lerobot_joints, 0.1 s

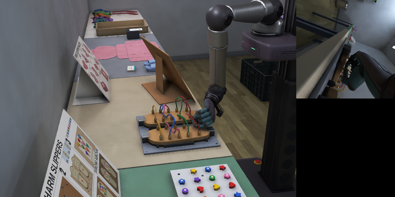R joints -33 87 -8 106 -23 -91 -73, 470 271 42, 90 26 -34, -26 96 5, 0, tips 16 35 106, 19 55 109, 6 45 63, -10 43 56, -22 42 51. Torso joints 824. Base. Camera 760 1369 689, -9 -90 -42, -99 12 -4
{"j1.pos": -32.6, "j2.pos": 86.7, "j3.pos": -8.2, "j4.pos": 105.7, "j5.pos": -23.5, "j6.pos": -90.8, "j7.pos": -72.6, "grip.pos": 0, "thumb_x.pos": 16.4, "thumb_y.pos": 35.1, "thumb_z.pos": 106.3, "index_x.pos": 18.9, "index_y.pos": 55.2, "index_z.pos": 108.9, "middle_x.pos": 6.3, "middle_y.pos": 45.4, "middle_z.pos": 62.6, "ring_x.pos": -10.1, "ring_y.pos": 42.8, "ring_z.pos": 56.2, "little_x.pos": -22.0, "little_y.pos": 42.1, "little_z.pos": 51.4, "t1.pos": 824.4, "forward.pos": 0.0, "left.pos": 0.0, "turn_left.pos": 0.0}

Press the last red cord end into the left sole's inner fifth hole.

{"j1.pos": -32.6, "j2.pos": 86.4, "j3.pos": -8.2, "j4.pos": 105.9, "j5.pos": -23.4, "j6.pos": -90.7, "j7.pos": -72.6, "grip.pos": 0, "thumb_x.pos": 16.5, "thumb_y.pos": 34.1, "thumb_z.pos": 106.3, "index_x.pos": 18.9, "index_y.pos": 56.2, "index_z.pos": 108.9, "middle_x.pos": 6.3, "middle_y.pos": 45.4, "middle_z.pos": 62.5, "ring_x.pos": -10.2, "ring_y.pos": 42.9, "ring_z.pos": 55.8, "little_x.pos": -21.6, "little_y.pos": 42.1, "little_z.pos": 51.5, "t1.pos": 824.2, "forward.pos": 0.0, "left.pos": 0.0, "turn_left.pos": 0.0}
